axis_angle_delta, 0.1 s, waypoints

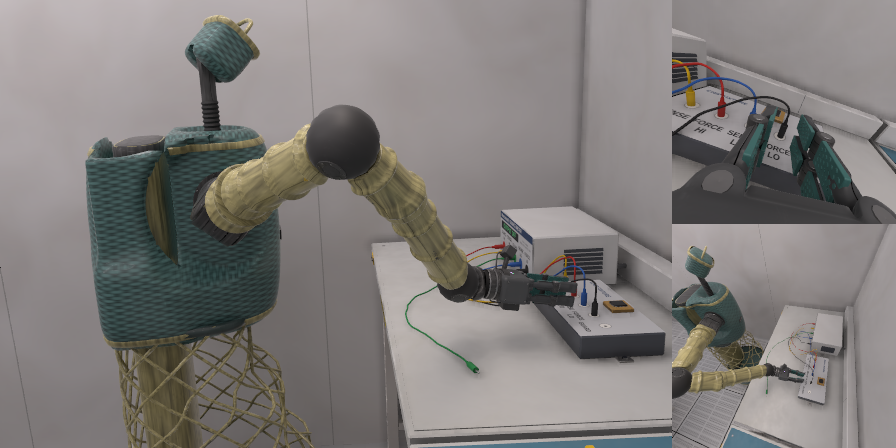R 764 -454 959, 98 -7 -18, -7 -100 2, 30. Base. Camera 110 -1640 1441, 14 96 -24, 99 -16 -5

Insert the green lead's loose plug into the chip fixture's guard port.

position: -2.0 0.4 1.1; rotation: -0.02 0.86 0.51 15.9
base: 0.0 0.0 0.0
